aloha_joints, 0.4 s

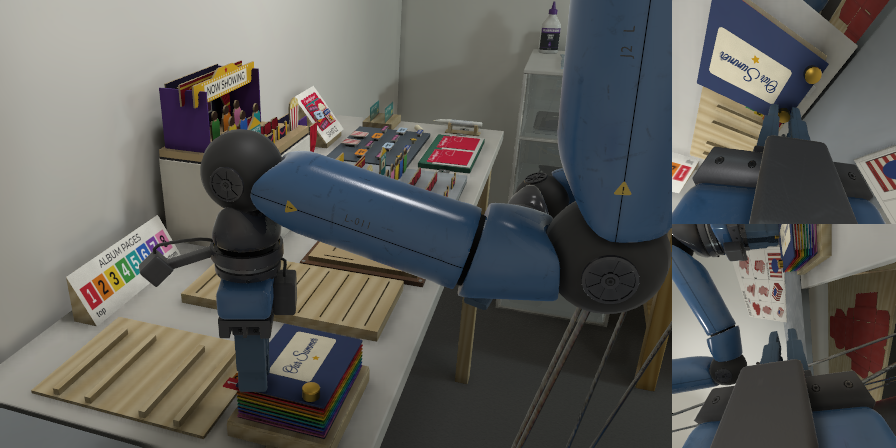R joints -27 -29 100 88 -62 -22, 202 71 109, -3 98 -18, 10 -17 -98, 13. L joints 19 -11 115 0 -104 -165, 349 310 78, 0 0 -100, -57 82 0, 17. Torso joints 760. Base. Camera -43 731 509, 51 -75 -42, -82 -57 0
[0.336, -0.190, 2.005, -0.003, -1.815, -2.876, 0.18, -0.480, -0.505, 1.740, 1.542, -1.090, -0.380, 0.14, 0.760, 0.000, 0.000, 0.000]

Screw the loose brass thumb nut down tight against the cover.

[0.336, -0.190, 2.004, -0.003, -1.814, -2.911, 0.34, -0.480, -0.505, 1.740, 1.542, -1.090, -0.379, 0.14, 0.760, 0.000, 0.000, 0.000]
